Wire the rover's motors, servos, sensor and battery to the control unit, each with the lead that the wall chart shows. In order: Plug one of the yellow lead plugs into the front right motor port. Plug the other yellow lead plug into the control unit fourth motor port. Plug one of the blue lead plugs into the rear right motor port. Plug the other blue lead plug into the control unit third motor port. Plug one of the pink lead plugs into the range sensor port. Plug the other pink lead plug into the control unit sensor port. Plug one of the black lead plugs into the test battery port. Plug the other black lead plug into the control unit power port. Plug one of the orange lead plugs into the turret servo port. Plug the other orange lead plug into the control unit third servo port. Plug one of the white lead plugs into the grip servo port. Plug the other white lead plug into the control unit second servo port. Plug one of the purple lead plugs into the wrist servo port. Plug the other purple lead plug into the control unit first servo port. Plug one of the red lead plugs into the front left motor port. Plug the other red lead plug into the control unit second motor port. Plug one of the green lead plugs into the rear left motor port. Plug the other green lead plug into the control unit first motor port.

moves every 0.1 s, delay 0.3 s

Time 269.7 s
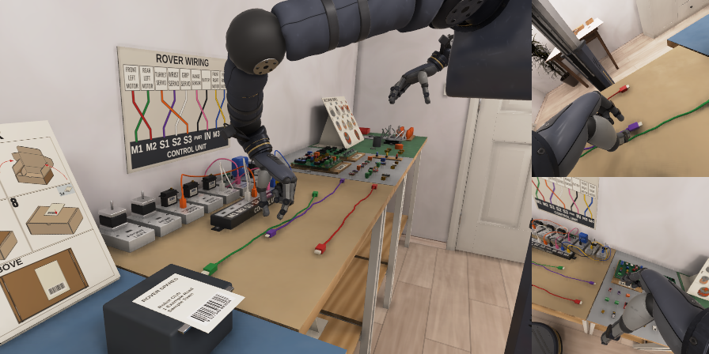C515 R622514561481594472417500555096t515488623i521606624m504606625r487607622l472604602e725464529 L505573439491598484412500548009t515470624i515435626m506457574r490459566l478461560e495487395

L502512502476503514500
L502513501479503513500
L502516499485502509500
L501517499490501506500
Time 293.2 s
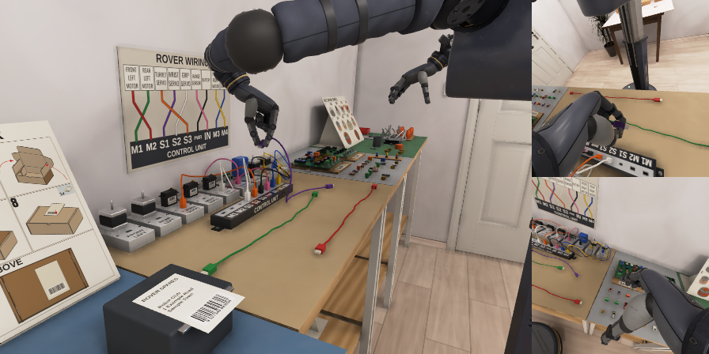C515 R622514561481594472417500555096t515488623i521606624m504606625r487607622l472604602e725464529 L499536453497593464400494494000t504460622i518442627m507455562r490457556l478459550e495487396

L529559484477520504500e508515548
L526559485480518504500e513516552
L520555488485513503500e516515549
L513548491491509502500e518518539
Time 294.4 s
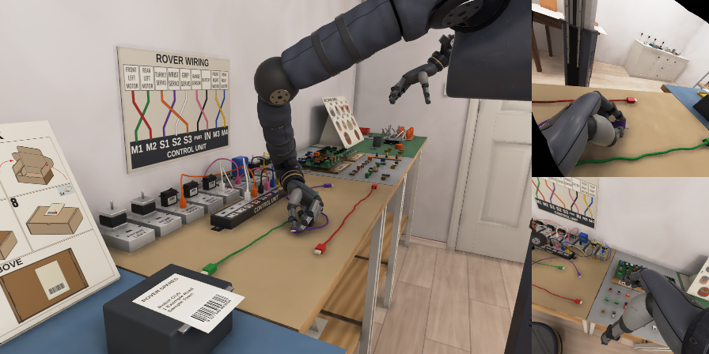C515 R623514561481594472417500555096t515488623i521606624m504606625r487607622l472604602e725464529 L518581440463557427411500545000t507460623i518441627m507455562r490457556l478459550e504502436

hold
hold
L500500500
hold
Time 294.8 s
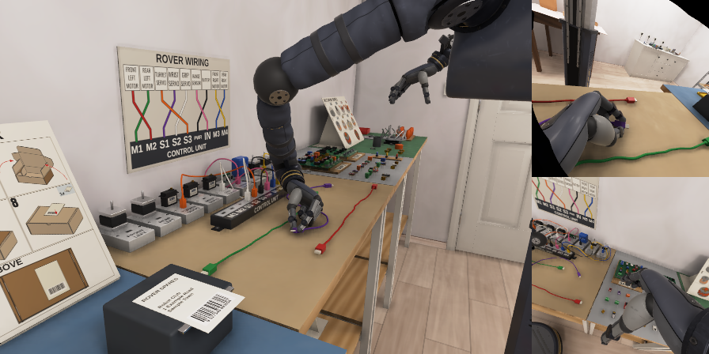C515 R623514561481594472417500555096t515488623i521606624m504606625r487607622l472604602e725464529 L518581440463557427411500545000t506459622i518440627m507455562r490457556l478459550e504502436

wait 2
Lt505488496
Lt502494498i500507498
Lt500501500i500499500
Lt500502500i500499500
Lt500503500i500498499
Lt500504500i500498499
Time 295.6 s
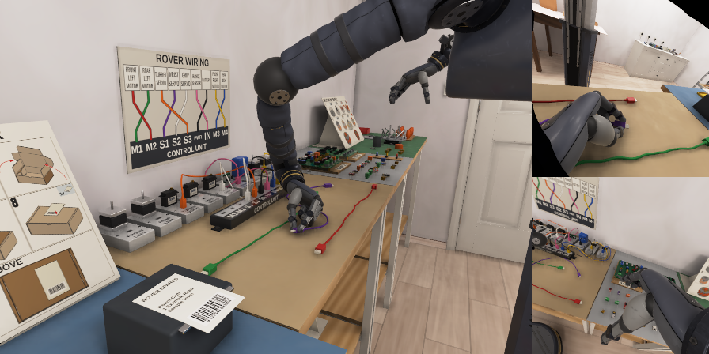C515 R622514561481594472417500555096t515488623i521606624m504606625r487607622l472604602e725464529 L518581440463557427411500545000t506459622i518440627m507455562r490457556l478459550e504502436

Lt502511501i499493499m500501503r500502502l500501502
Lt506516502i498492499m500501506r500503504l501502505
Lt507511501i498496499m500500507r500502507l500501504
Lt505504501m500500506l501501506
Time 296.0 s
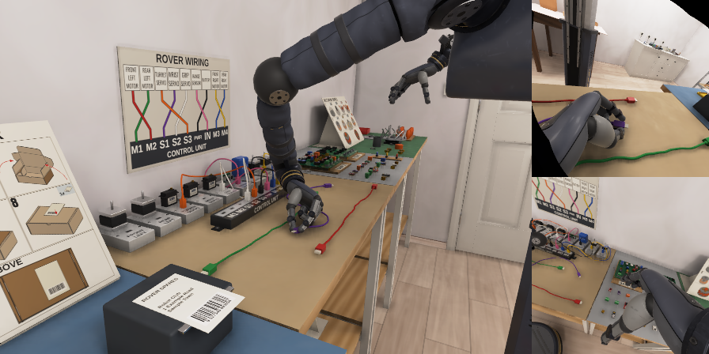C515 R622514561481594472417500555096t515488623i521606624m504606625r487607622l472604602e725464529 L518581441463557427411500545002t507463622i518436626m507455563r490457556l478459551e504502436

Li499501500m500500505r500501503l500501505
Lm500500502r500500502l501500505
Lt501499500m500500502r500500502
Lm500500502r500500502l500500503
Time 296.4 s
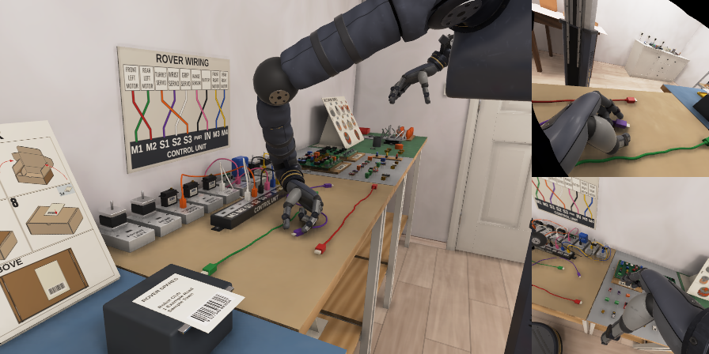C515 R622514561481594472417500555096t515488623i521606624m504606625r487607622l472604602e725464529 L518581441463557427411500545017t514476624i515431625m507456571r490459563l479461557e504502435

hold
L501496501500500500500
L502488502502500499500
L502483503507500497500l500500499
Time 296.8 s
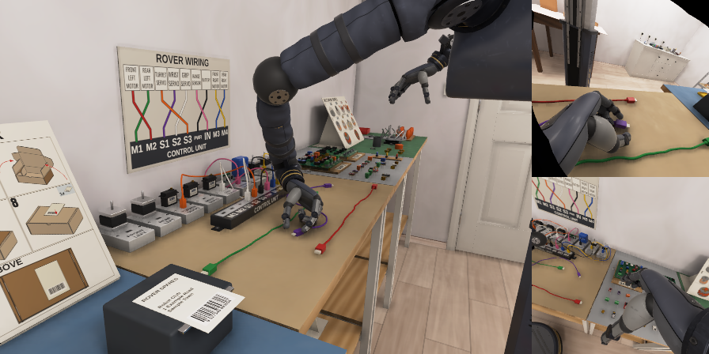C515 R622514561481594472417500555096t515488623i521606624m504606625r487607622l472604602e725464529 L518581441463558427411500545016t515475624i515431626m507457574r490460566l479461561e504501435

L500485501513500494500
L499489499518500491500l500500498
L498492498522499489500
L497494498523499488500
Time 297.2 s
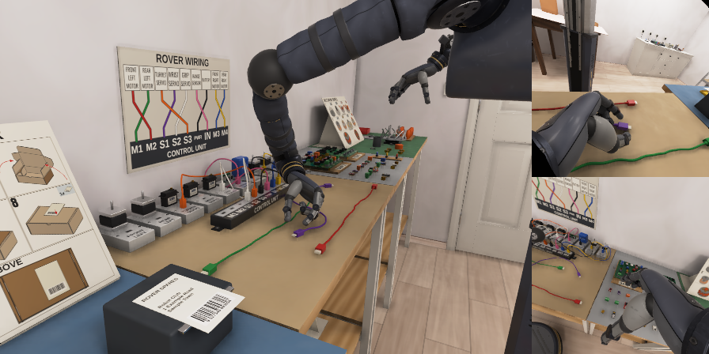C515 R622514561481594472417500555096t515488623i521606624m504606625r487607622l472604602e725464529 L519577442465564432411500545016t515475624i515431626m507457574r490460566l479461561e502498433

L497494497523500488500
L497495497522500489500
L498497497520500490500
L498498498516500492500
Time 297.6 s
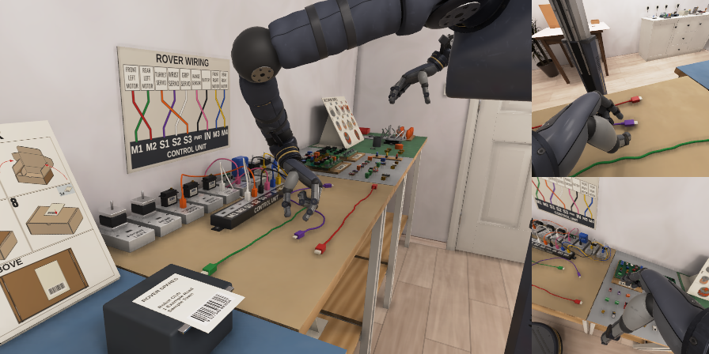C515 R622514561481594472417500555096t515488623i521606624m504606625r487607622l472604602e725464529 L518574442479589459411500545016t515475624i515431626m507457574r490460566l479461560e494489413

L499498498511500494500
L499499499507500496500
hold
hold
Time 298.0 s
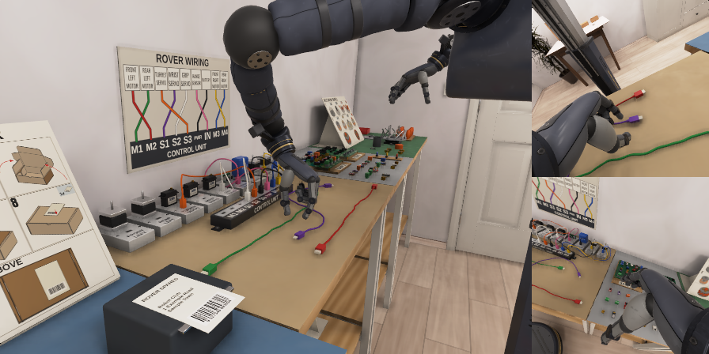C515 R622514561481594472417500555096t515488623i521606624m504606625r487607622l472604602e725464529 L518573442490598481410499545016t515475624i515431626m507457574r490460566l479461560e493485402

hold
hold
L503501498493503505500e499502514
L506503496485506510500
L508505495478508513500
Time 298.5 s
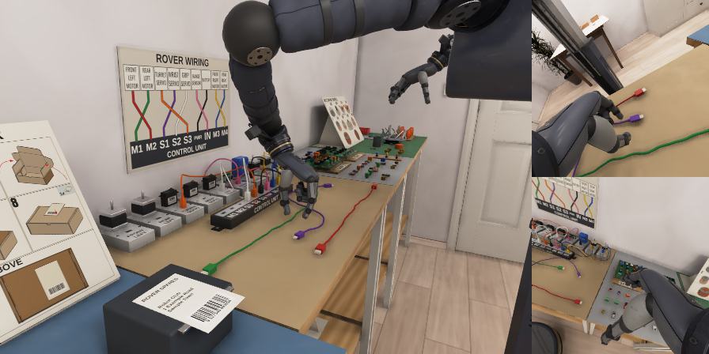C515 R622514561481594472417500555096t515488623i521606624m504606625r487607622l472604602e725464529 L518573442492599485411500545016t515475624i515431626m507457574r490460566l479461560e493484399

L509507493475509515500
L509510493476510515500
L508515494479509514500e514522544
L505520495485506510500e514519533
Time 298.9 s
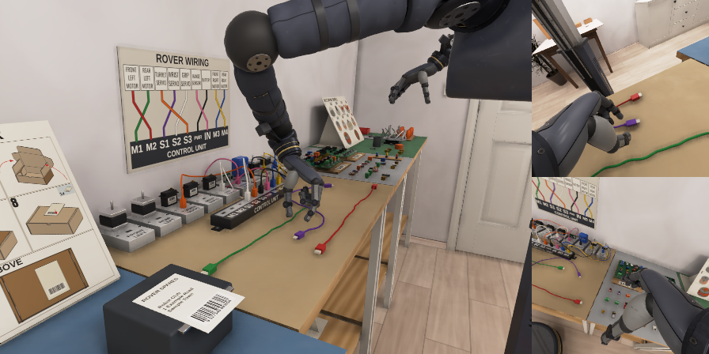C515 R622514561481594472417500555096t515488623i521606624m504606625r487607622l472604602e725464529 L519574440479592468414499551016t515475624i515431626m507457574r490460566l479461560e493487409

L501521498492504506500
L500513499
L500505499
Li500501500
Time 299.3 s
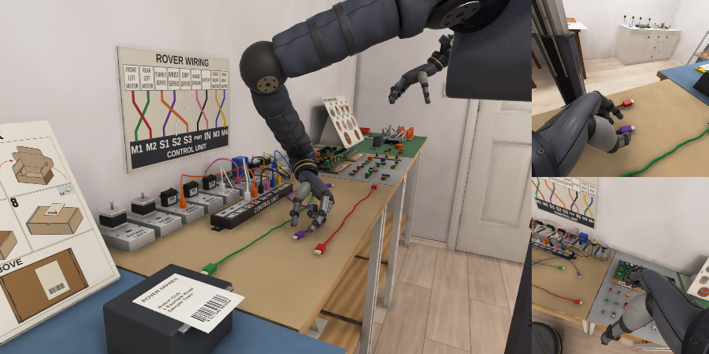C515 R622514561481594472417500555096t515488623i521606624m504606625r487607622l472604602e725464529 L521581436457572446422500562016t515475624i515431626m507457574r490460566l479461560e500498428

hold
hold
Lt500496500i500505500
Li500506500
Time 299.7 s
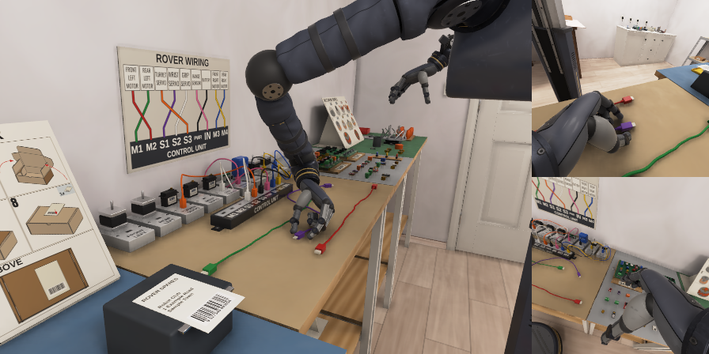C515 R623514561481594472417500555096t515488623i521606624m504606625r487607622l472604602e725464529 L521583436455571445422500563016t515475624i515432626m507457574r490460566l479461560e501499429

Lt499496500i500507500
Lt499496500i500507499
Lt500496500i501507499
Lt500496500i501506500
Lt499495500i500504500
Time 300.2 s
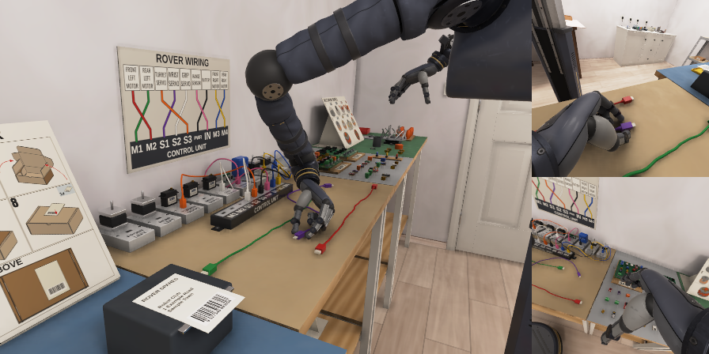C515 R623514561481594472417500555096t515488623i521606624m504606625r487607622l472604602e725464529 L521583436455571445422500563009t515471624i515437626m507457574r490460566l479461560e501499429

Lt499498499i500502499
Lt499493497i501506497m500500499r500500499l500499499
Lt500487496i502511496m500500497r500500497l501500497
L500500500t500490497i502509497l501500497
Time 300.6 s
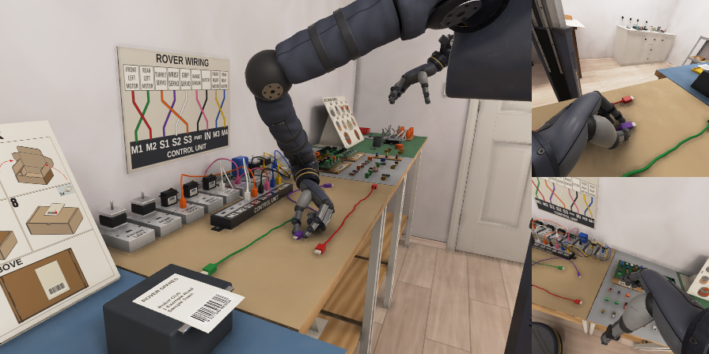C515 R622514561481594472417500555096t515488623i521606624m504606625r487607622l472604602e725464529 L521583436455571445422499563003t516468625i516443626m507457574r490460566l479461560e501499429

Lt500495499i501505499m500500497r500500497l501500497
Lm500500497r500500497
Lm500500497r500500497l500500498
Lm500500497l500499498
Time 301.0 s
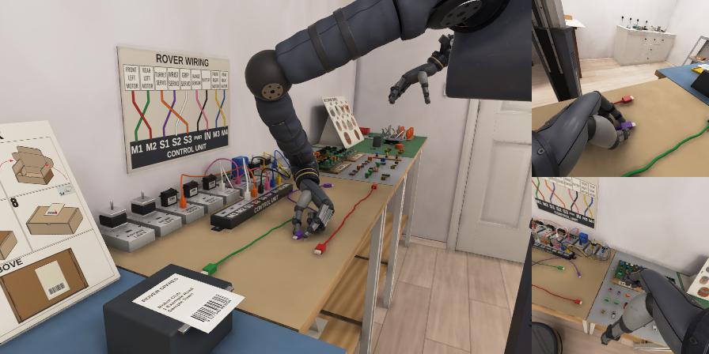C515 R622514561481594472417500555096t515488623i521606624m504606625r487607622l472604602e725464529 L521583436455571445422500563002t516467624i516443625m507456572r490460563l479461557e501499429

hold
Lm500500497r500499499l500499499
hold
L500498500
L500493500r499499499
L500487500
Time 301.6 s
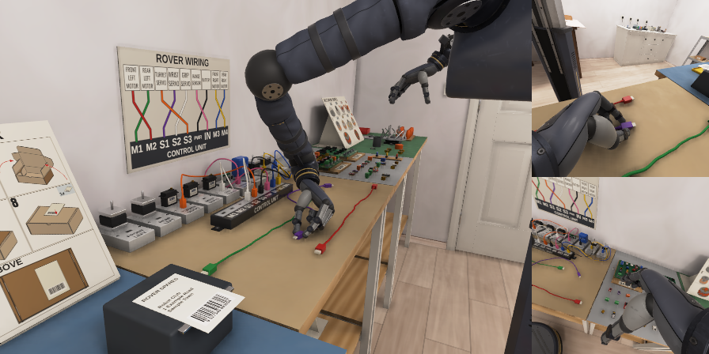C515 R622514561481594472417500555096t515488623i521606624m504606625r487607622l472604602e725464529 L521583436456571445422500563002t516467624i516443626m507456566r491459559l479460553e501499428

L500480500
L500476500
L500483500
hold
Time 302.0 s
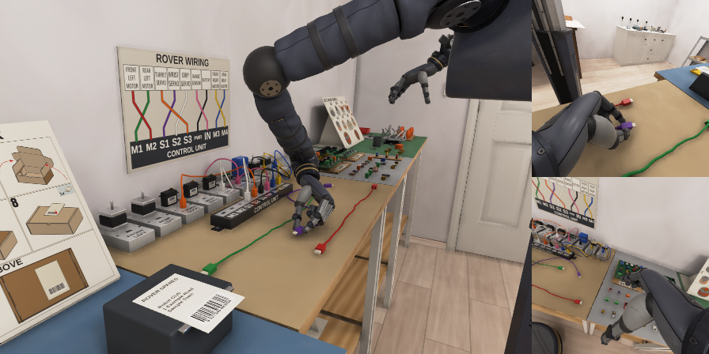C515 R622514561481594472417500555096t515488623i521606624m504606625r487607622l472604602e725464529 L521579436455571446422499563003t516467624i516443626m507456565r490459559l479459553e500497428

L500500500499500500500
hold
L500498500
L500488499
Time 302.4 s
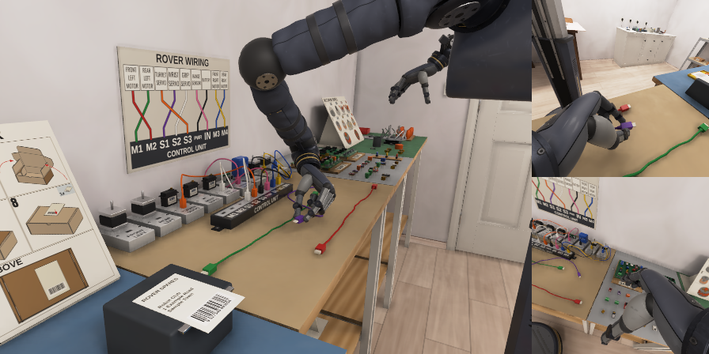C515 R622514561481594472417500555096t515488623i521606624m504606625r487607622l472604602e725464529 L521573436456571445422500563003t516467624i516443626m507456565r490459559l479459553e498494426

L499475500501499500500
L493462504504494498500
L485454509509489496500e486467473
L476447515514483494500t501493498i501507497m500499500r500499499l500499499e486461463
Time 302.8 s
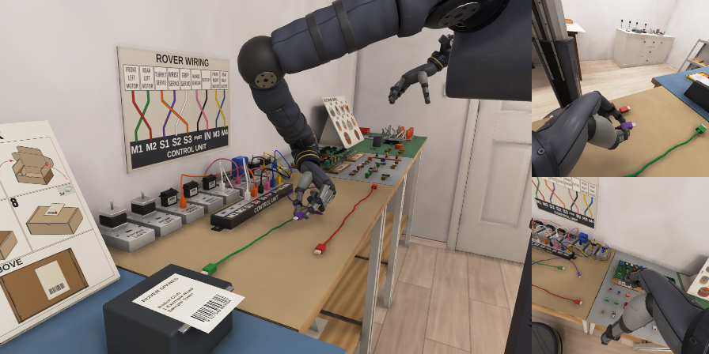C515 R622514561481594472417500555096t515488623i521606624m504606625r487607622l472604602e725464529 L521568436456571445422500563003t516467624i516443626m507456565r490459559l479459553e496491424

L470444519518479492500t501492498i501508497m500499499e490463456
L466447520521476492500t501490497i501509496m500499498r500499498l500499498e495468455
L464453521523474493500t501489497i501510496r500499498
L464463521524474496500t501487496i502512496
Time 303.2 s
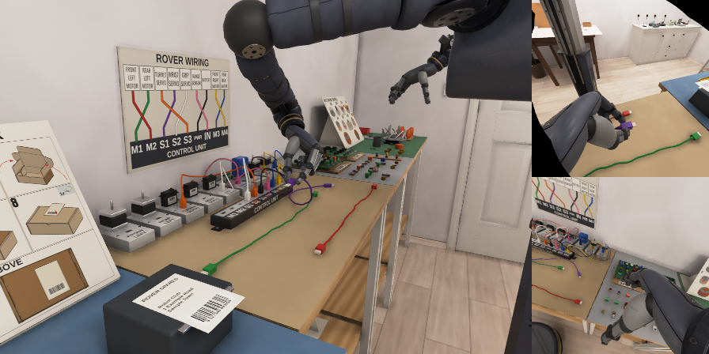C515 R622514561481594472417500555096t515488623i521606624m504606625r487607622l472604602e725464529 L515550441471582451412497547003t516467624i516443625m507456565r490458558l478459553e492480414

L465473521524474498500
L466483521524475501500i502512495
L467491521524475503500
L468497520524475504500m500500499
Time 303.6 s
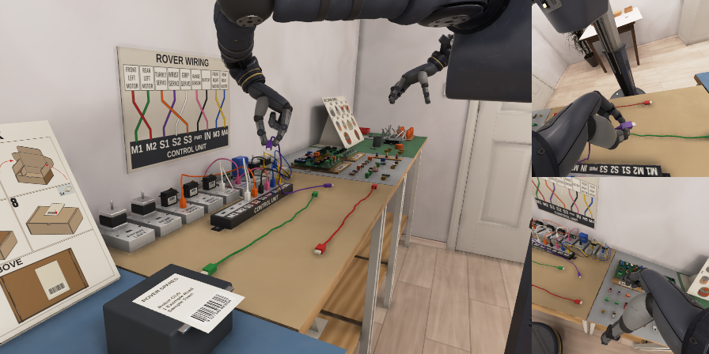C515 R622514561481594472417500555096t515488623i521606624m504606625r487607622l472604602e725464529 L499531452494598479400495505002t516467624i516444625m507455563r490457556l478458551e492469393

L469501520525474506500
L469504520524474508500
L469506521523474510500
L470509522522475512500
